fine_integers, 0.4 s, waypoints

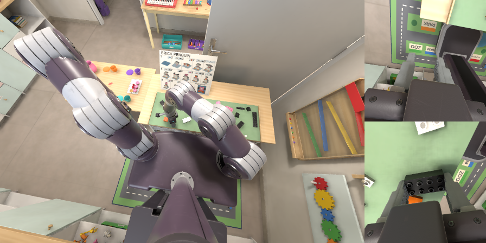R 318 140 29, -1 -1 -100, -90 -44 1, 62. L 232 389 208, 0 0 -100, 0 -100 0, 36. Base. Camera -3 12 895, 36 6 -93, 16 -99 0
31756,14034,2906,26580,-16581,-36,6250,23206,38892,20838,31381,-78,-61,3559,0,0,0

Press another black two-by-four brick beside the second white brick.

32110,13686,4462,27337,-15278,-36,5249,23200,38887,20840,31381,-77,-63,3559,-2,4,1
